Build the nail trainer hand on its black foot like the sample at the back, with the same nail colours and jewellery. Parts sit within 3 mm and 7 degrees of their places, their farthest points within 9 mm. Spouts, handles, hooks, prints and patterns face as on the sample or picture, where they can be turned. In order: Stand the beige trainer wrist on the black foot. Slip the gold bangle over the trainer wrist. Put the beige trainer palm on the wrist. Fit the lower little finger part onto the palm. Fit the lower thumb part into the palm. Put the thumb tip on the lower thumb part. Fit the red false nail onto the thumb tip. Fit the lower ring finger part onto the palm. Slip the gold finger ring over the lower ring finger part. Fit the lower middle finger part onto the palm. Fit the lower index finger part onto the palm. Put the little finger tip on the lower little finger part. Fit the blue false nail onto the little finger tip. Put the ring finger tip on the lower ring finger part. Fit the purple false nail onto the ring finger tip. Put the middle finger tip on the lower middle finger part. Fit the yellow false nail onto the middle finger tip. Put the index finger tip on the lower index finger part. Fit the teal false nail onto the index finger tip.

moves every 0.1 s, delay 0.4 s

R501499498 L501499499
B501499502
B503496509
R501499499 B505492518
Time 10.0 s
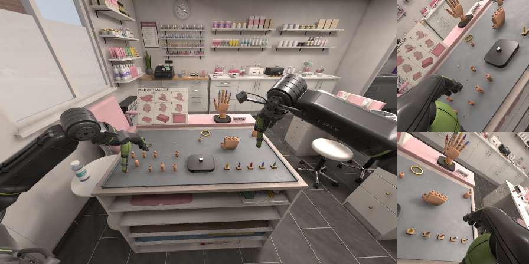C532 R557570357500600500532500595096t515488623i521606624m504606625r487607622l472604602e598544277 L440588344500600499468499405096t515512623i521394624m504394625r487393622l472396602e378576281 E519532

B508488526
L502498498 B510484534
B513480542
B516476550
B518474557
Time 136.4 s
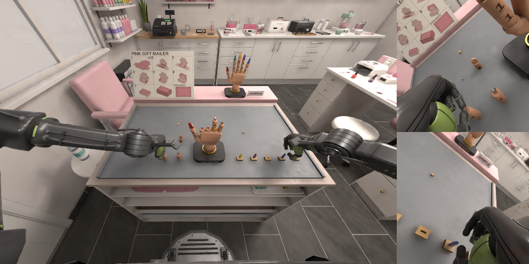C546 R597620335501600500509500600008t517530606i518564608m506543574r490540566l479539559e632554245 L460622334499600500501500400000t518466607i519447608m507456574r490460566l479461560e392542292 E499546

L500492499m500500497
L500483499m500500497r500500497l500500498
L504473497t502482489m500500497l500500498
L511465495500501499500e505478498
L521462492m500500497r500499497l500499498e513475503
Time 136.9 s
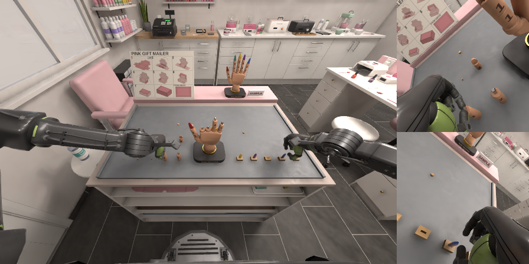C546 R597620335501600500509500600008t517530606i518564608m506543574r490540566l479539559e632554245 L460622334499600500501500400000t518464606i519448608m507456569r490460561l479460555e392542292 E499546

L529462489501501500500e521475508
L533465489501501500500e524476510
L535465491501502500500m500499498r499499499l500499499e528477510
L534467497e529480510
L534469503501501499500e530481509
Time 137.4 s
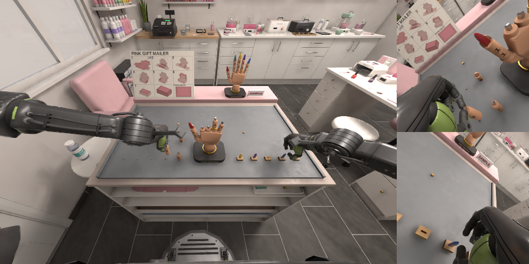C546 R597620335501600500509500600008t517530606i518564608m506543574r490540566l479539559e632554245 L467605332500600500500500400000t518464606i519447608m507456565r490459558l479460552e394532292 E499546

L535471509501501499500i504519485r500498499e531485509
L534474515501501499500e531488508
L534476520501502499500
L534477523502502499500
L529481522
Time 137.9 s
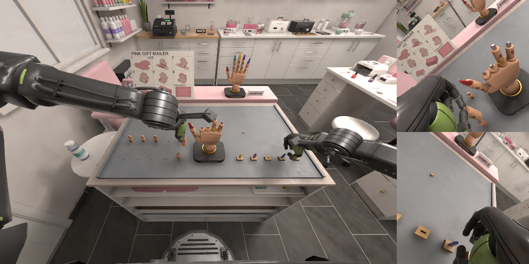C546 R597620335501600500509500600008t517530606i518564608m506543574r490540566l479539559e632554245 L486587331500600502497502400000t518464606i519447608m507455563r490458556l478458551e409520297 E499546

L523485518
L513494510
L505502504501501499500
hold
hold
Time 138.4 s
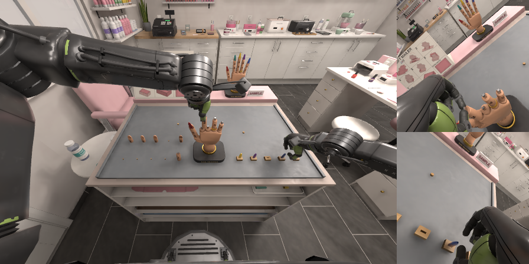C546 R596620335501600500509500600008t517530606i518564608m506543574r490540566l479539559e632554245 L504575343500600504495504400000t518464606i519448609m507455563r490457556l478458551e426516301 E499546

hold
hold
L499503499500499500500
L498506500499499500500
L498507500
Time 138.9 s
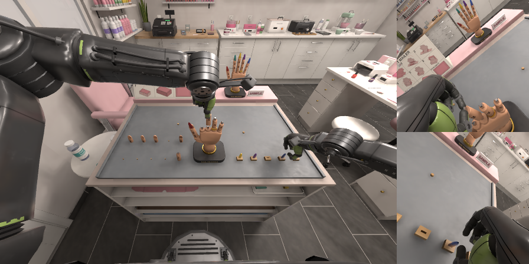C546 R596620335501600500508500600008t517530606i518564608m506543574r490540566l479539559e632554245 L507576345501600504494504400000t518464606i519448609m507455563r490457556l478458551e430517303 E499546

L498507499
L499508498e502501501
L499508499
L500509499
L500512499
L500513499
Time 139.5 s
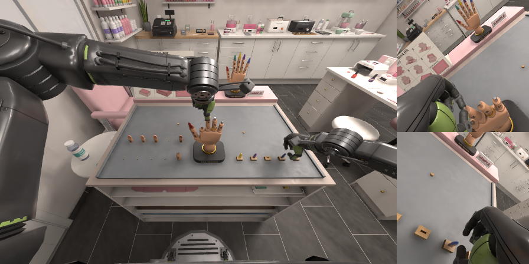C546 R596620335501600500509500600008t517530606i518564608m506543574r490540566l479539559e632554245 L507579345501600503495503400000t518464606i519448609m507455563r490457556l478458551e430519303 E499546

L499512499
L500512498i504518487
L500511498
L499505498
L499500499
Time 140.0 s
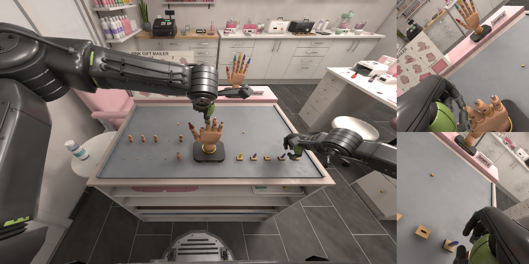C546 R596620335501600500509500600008t517530606i518564608m506543574r490540566l479539559e632554246 L507582346502600504495504400000t518465606i519448607m507455563r490457556l478458551e430520305 E499546

L499499499
hold
L499499498500499500500
hold
L499500499500500500500
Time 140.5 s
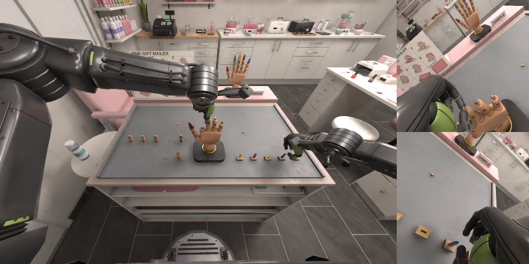C546 R597620335500600500509500600008t517530606i518564608m506543574r490540566l479539559e632554246 L507582345501600504495504400000t518465606i519448608m507455563r490457556l478458551e430520304 E499546

Lt501488494i502511493
L499499498t500498499i500502499
Lt500502500i500498500
L500498499t500505501i499496500
Lt500507501i499489500m500500502r500501501l500501501
